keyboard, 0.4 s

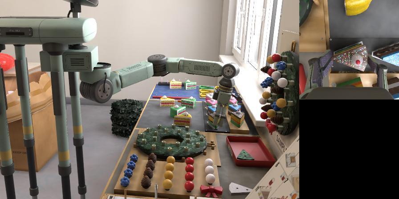R 326 512 1383, -18 98 2, 14 0 99, 94. Base. Camera 553, 0 29 96, 100 -1 0

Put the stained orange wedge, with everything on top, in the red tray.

> x17
